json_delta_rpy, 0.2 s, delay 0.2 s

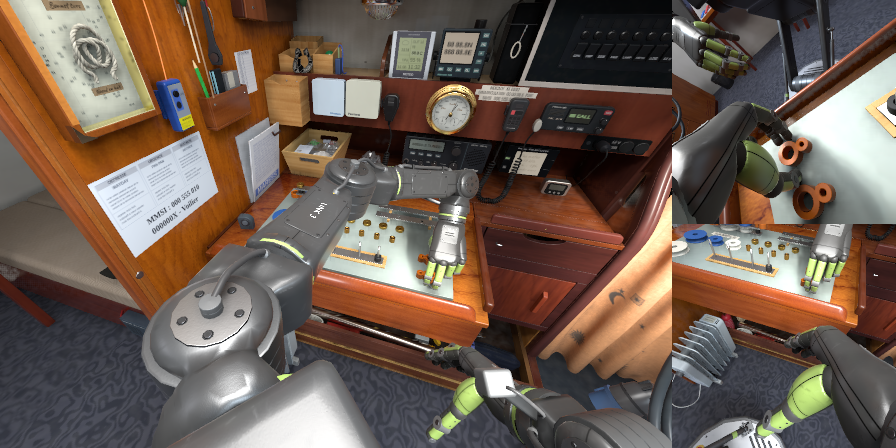R 282 141 63, -42 30 -86, 73 67 -12, 96, tips 15 -12 123, 21 106 124, 4 106 125, -13 107 122, -28 104 102. L 488 333 26, 0 0 -100, 75 66 0, 40, tips 15 -19 124, 24 -74 125, 6 -74 125, -10 -40 66, -21 -39 60. Base. Head 59 38. Camera 66 77 530, 40 67 -62, 86 -51 0

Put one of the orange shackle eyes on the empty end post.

{"left": {"grip": 0.25, "thumb": {"thumb_x": 0.1, "thumb_y": -2.9, "thumb_z": 0.0}, "index": {"index_x": 0.0, "index_y": 4.1, "index_z": 0.0}, "middle": {"middle_x": 0.0, "middle_y": 4.2, "middle_z": 0.0}}}
